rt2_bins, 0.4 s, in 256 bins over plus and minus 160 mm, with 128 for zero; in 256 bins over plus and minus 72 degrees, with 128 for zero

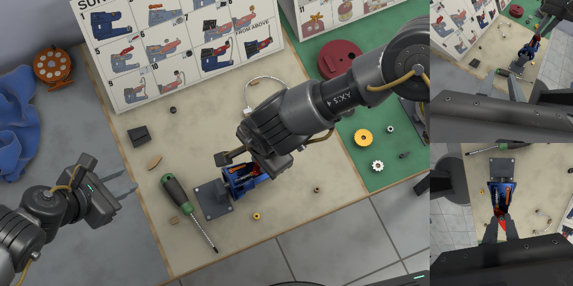R 459 -13 157, 0 0 -100, 96 28 0, 16. L 504 248 213, 24 -66 -71, -94 -34 0, 30. Base. Camera 152 192 1372, 29 -10 -95, -36 -93 -1

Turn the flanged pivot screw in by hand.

0 128 128 128 128 128 173 217 128 128 128 128 128 128 186 128 128 128
